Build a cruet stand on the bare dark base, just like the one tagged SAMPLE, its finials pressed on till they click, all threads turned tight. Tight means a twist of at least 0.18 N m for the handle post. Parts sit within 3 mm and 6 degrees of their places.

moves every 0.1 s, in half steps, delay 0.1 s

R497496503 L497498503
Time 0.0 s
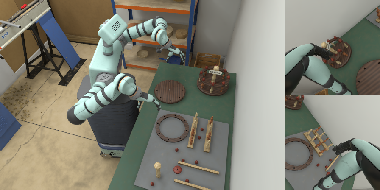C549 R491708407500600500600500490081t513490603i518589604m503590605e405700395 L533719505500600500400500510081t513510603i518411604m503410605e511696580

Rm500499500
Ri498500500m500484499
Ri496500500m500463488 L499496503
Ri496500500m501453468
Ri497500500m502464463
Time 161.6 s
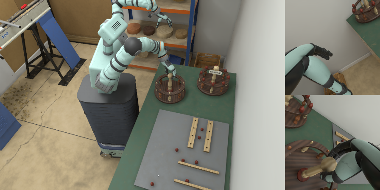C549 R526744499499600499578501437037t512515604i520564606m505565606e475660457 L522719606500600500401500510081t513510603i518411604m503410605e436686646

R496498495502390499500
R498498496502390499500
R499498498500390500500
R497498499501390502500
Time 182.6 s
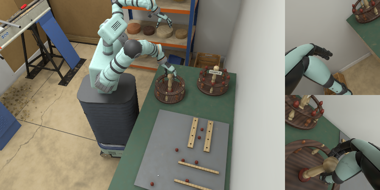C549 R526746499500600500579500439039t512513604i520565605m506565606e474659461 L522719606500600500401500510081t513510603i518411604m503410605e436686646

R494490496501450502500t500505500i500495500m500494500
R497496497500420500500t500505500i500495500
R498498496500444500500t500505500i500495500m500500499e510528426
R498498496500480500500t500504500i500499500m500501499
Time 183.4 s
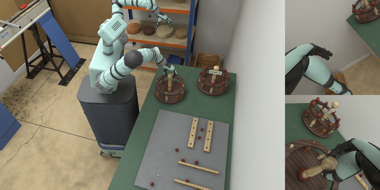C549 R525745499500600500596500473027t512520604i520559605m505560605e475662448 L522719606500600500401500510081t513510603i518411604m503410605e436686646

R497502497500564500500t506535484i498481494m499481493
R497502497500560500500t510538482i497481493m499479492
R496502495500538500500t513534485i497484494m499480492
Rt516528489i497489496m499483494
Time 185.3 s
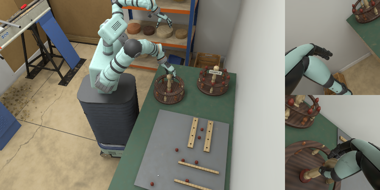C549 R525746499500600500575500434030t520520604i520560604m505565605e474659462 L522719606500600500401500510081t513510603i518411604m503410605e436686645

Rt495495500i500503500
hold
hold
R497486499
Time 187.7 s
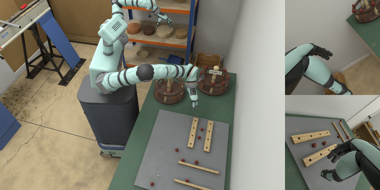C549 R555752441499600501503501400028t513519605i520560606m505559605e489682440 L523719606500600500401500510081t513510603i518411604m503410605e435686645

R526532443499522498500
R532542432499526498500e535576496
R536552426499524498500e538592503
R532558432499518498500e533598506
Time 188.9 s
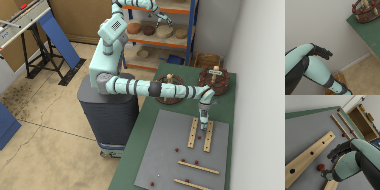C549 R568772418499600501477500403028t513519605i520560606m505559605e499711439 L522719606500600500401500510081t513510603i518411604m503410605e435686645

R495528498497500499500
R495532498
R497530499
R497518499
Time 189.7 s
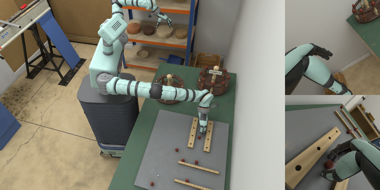C549 R567780418500600499477499403027t513520605i520559606m505559605e500715440 L522719606500600500401500510081t513510603i518411604m503410605e435686645

Rt500506500i500493500m500495500
Rt500505500i500494500m500494500
Rt500502499i500497499m500498499
Rt501507498i500496499m500496499
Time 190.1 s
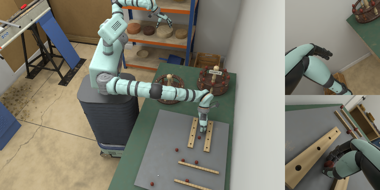C549 R568780418500600499477499403014t513526605i520552606m505553605e500716440 L522719606500600500401500510081t513510603i518411604m503410605e435686645

Rt500501500i500498500m500499500
Rt500504499i500497499m500497499
Rt500507498i499495498m500496498
R495494498i499496499
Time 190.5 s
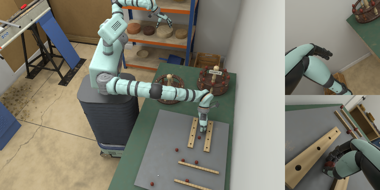C549 R567780418500600499477499403011t513527604i520550605m505552605e500715440 L522719606500600500401500510081t513510603i518411604m503410605e435686645

R495488498
R497484499
R497482499i500497499
R496480500
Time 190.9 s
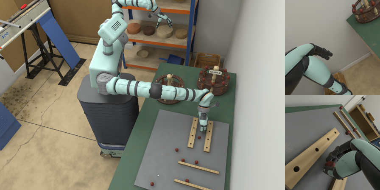C549 R568778418500600500477499403011t513528604i519550605m505552605e500714440 L522719606500600500401500510081t513510603i518411604m503410605e435686645

R496478500
hold
hold
hold
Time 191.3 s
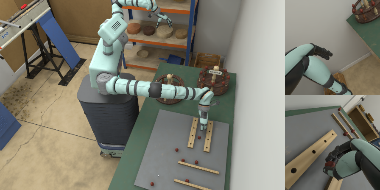C549 R567775418500600499477499403010t513528604i520549605m505552605e500712439 L522719606500600500401500510081t513510603i518411604m503410605e435686645

R497496499
R496494500499498498500
R496482506499494498500
R497468519500486500500
R496460541502478499500
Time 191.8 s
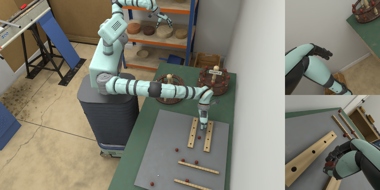C549 R568773419500600499481499402010t513528604i520549605m505552605e499710438 L522719606500600500401500510081t513510603i518411604m503410605e435686645

R497460564502470499500
R499466579501466502500
R499472585501466502500
R499478579500468500500e500472522
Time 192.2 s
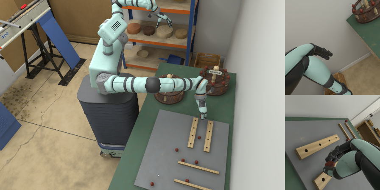C549 R567765436500600499507499400010t513528604i520549605m505552605e496699438 L522719606500600500401500510081t513510603i518411604m503410605e435686645

R498484568500472500500
R497488555502478499500
R497488549503480501500
R496486558501476502500
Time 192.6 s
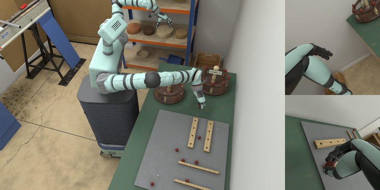C549 R567762449500600499526499403010t513528604i520549605m505552605e496695442 L522719606500600500401500510081t513510603i518411604m503410605e435686645

R494484574500470500500
R490484585502466499500
R485484587502466499500
R479482585500464500500
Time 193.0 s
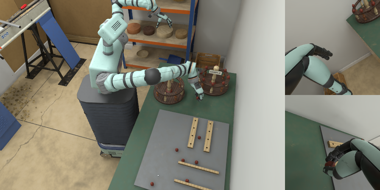C549 R566760467501600499548499412010t513528604i520549605m505552605e496691446 L522719606500600500401500510081t513510603i518411604m503410605e435686645

R473482585500464500500
R468480583503464501500
R462480579503464501500
R454482576502464499500
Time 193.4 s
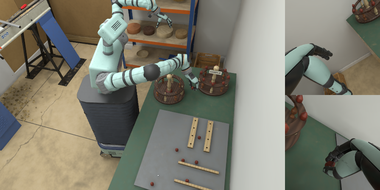C549 R559756486500600500571500429010t513528604i520549605m505552605e495687449 L522719606500600500401500510081t513510603i518411604m503410605e436686646

R448482572500466500500
R441482566501466502500
R435482562501464502500
R433484552501466502500
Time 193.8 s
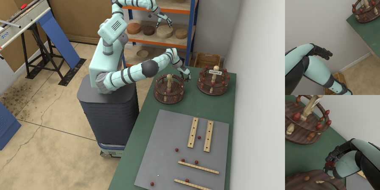C549 R546753501501600499587499451010t513528604i520549605m505552605e493682450 L522719606500600500401500510081t513510603i518411604m503410605e436686646

R434484543503470501500
R443488530503476501500
R455490521501480502500
R453492522501480502500
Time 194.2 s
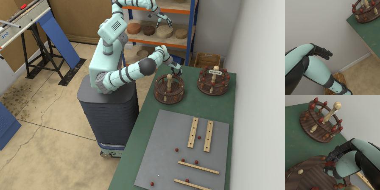C549 R535751509501600500594499467010t513528604i520549605m505552605e491679450 L522719606500600500401500510081t513510603i518411604m503410605e436686646

R444492526500476500500
R431496531500472500500
R423504535501474502500
R437520526501484502500t502506499i499496499m500497500
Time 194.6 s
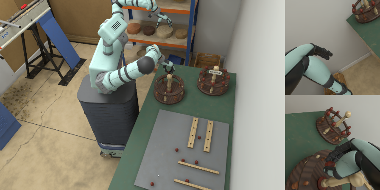C549 R520751516501600500599499488010t513528604i520549605m505552605e489676450 L522719606500600500401500510081t513510603i518411604m503410605e436686646

R459528517
R482520508
R494506500
Rt500502499i500498499m500499499
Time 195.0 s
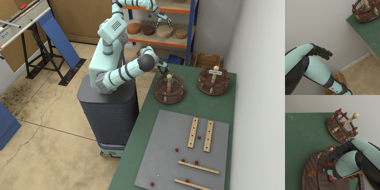C549 R515755519500600500600500490010t514528604i520549605m505552605e490677454 L523719606500600500401500510081t513510603i518411604m503410605e436686646

hold
Rt499501499i500499499
R497502497t500503499
R498508494t500505499
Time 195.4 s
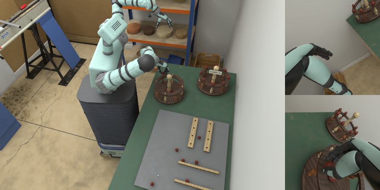C549 R515755518500600500600500490012t513527604i520549605m505552605e490677454 L522719606500600500401500510081t513510603i518411604m503410605e436686646

R498510494i499498500
R498508496
R497508499m500498499
R497508499t500505499i500497499m500497499
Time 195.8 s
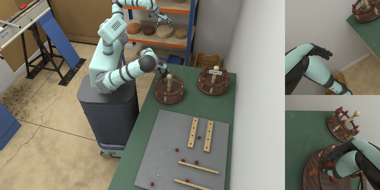C549 R515758518500600500600500490011t513528604i520550605m505553605e491678454 L522719606500600500401500510081t513510603i518411604m503410605e436686646

R497506499
R497502499
R497500499
hold
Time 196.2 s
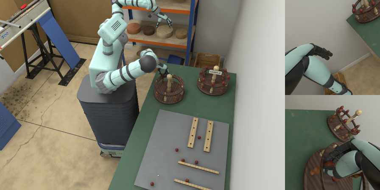C549 R515759518500600500600500490011t513527604i520549605m505552605e491679455 L522719606500600500401500510081t513510603i518411604m503410605e436686646

Rt500504499m500498500
hold
Rt500503499i499499500
Rt500501500i500499500m500499500
R498496496t500499500i500501500m500500499
R498494496t500499500i500501500m500502500
R497492499t500498500i500502500
R497484499t500498500i500503500m500503500
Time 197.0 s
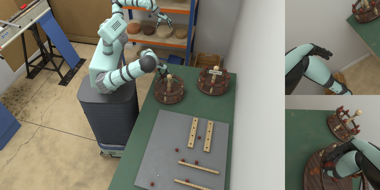C549 R515759518500600500600500490014t513526605i520550605m505553605e491679454 L522719606500600500401500510081t513510603i518411604m503410605e436686646

R495476498t500495500i500507500m500506500
R487476495t500494500i500508500
R481480491
R477482488
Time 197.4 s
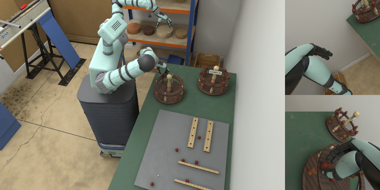C549 R514755518500600501600500490023t513522605i520556605m505558605e490676453 L522719606500600500401500510081t513510603i518411604m503410605e436686646

R478484490
R484496494
R492508497
R497514499
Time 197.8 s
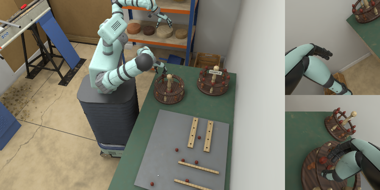C549 R510754516500600501600500490028t513519605i520559605m505560605e488674452 L522719606500600500401500510081t513510603i518411604m503410605e436686646

R497518499
R497522497i500502501
R498524496i500504501
R498520496i500505502
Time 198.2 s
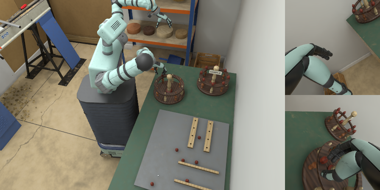C549 R510754516502600501599498490026t512519605i520556604m505560605e488675453 L522719606500600500401500510081t513510603i518411604m503410605e436686646

R498514496
R497496497i501506503
R497478497i501506503
R497478497i501504502
